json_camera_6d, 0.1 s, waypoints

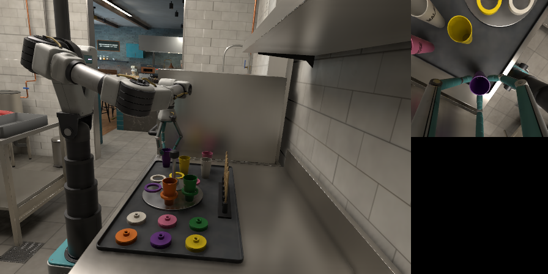R -181 65 1151, -6 96 27, -100 -7 4, 44, tips 0 -27 200, 24 15 200, -26 15 200. Base. Camera 462, 6 -96 -26
{"arm": {"position": [-0.181, 0.065, 1.151], "rotation": [-0.057, 0.264, -0.963, -0.996, -0.075, 0.038], "gripper": 0.044, "thumb": [0.000, -0.027, 0.200], "index": [0.024, 0.015, 0.200], "middle": [-0.026, 0.015, 0.200]}, "base": [0.000, 0.000, 0.000]}

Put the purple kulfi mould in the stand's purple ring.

{"arm": {"position": [-0.181, 0.065, 1.151], "rotation": [-0.048, 0.271, -0.961, -0.997, -0.078, 0.028], "gripper": 0.028, "thumb": [0.000, -0.021, 0.198], "index": [0.017, 0.010, 0.197], "middle": [-0.018, 0.010, 0.198]}, "base": [0.000, 0.000, 0.000]}
